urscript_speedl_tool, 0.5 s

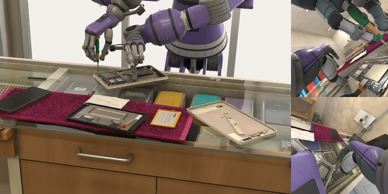R -142 472 1432, -8 99 -10, -84 -12 -53, 14, tips 15 32 124, 24 61 125, 6 61 125, -10 41 62. L -28 493 1352, 10 64 -76, 5 76 65, 45, tips 13 -6 121, 15 -90 124, 7 -44 74, -10 -40 66. Camera 538, 1 39 92, 100 -2 0

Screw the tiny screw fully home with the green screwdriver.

speedl(in_tool([0.001, 0.000, 0.002, 0.05, 0.15, -1.41]), a=5) # right
rq_move(220) # right
set_thumb([0.000, 0.000, 0.000]) # right
set_index([-0.002, -0.001, 0.000]) # right
set_middle([0.000, 0.000, 0.000]) # right
set_ring([0.000, -0.001, 0.003]) # right
speedl(in_tool([-0.001, 0.000, 0.000, 0.00, 0.00, 0.00]), a=5) # left
rq_move(133) # left
set_thumb([-0.001, -0.001, 0.000]) # left
set_index([0.000, 0.000, 0.000]) # left
set_middle([0.000, 0.000, 0.000]) # left
set_ring([0.000, 0.000, 0.000]) # left
